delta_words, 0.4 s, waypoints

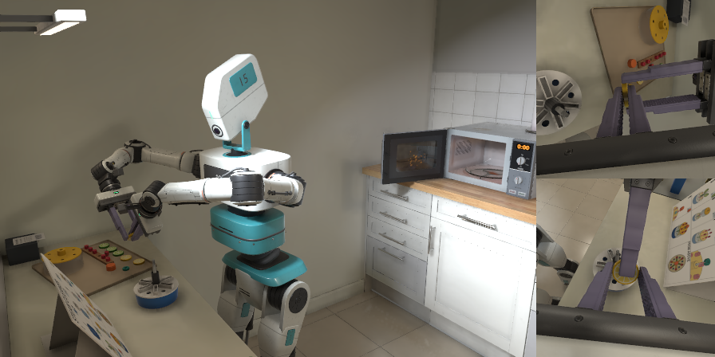R -464 562 1360, 48 71 -52, -74 0 -68, 43. L -457 562 1349, -48 70 52, -48 -71 52, 9. Base. Camera 778, -1 27 96, 100 3 0

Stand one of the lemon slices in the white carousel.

R up 1 open 15 L right 0 tipaway 0 close 3 B500500500
